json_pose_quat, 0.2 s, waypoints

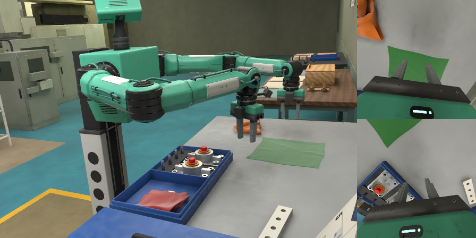R 631 -145 148, -2 0 -100, 87 -49 -1, 45. L 736 259 116, -1 1 -100, 100 -4 -1, 50. Base. Camera 871 -1184 526, -42 87 -27, 91 41 -7
{"right": {"position": [0.631, -0.145, 0.148], "rotation": [0.005, -0.864, -0.504, 0.007], "gripper": 0.045}, "left": {"position": [0.736, 0.259, 0.116], "rotation": [0.005, -0.721, -0.693, 0.001], "gripper": 0.050}, "base": [0.000, 0.000, 0.000]}

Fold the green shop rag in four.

{"right": {"position": [0.673, -0.081, 0.124], "rotation": [0.004, -0.814, -0.581, 0.003], "gripper": 0.050}, "left": {"position": [0.740, 0.248, 0.105], "rotation": [0.004, -0.722, -0.692, 0.000]}}
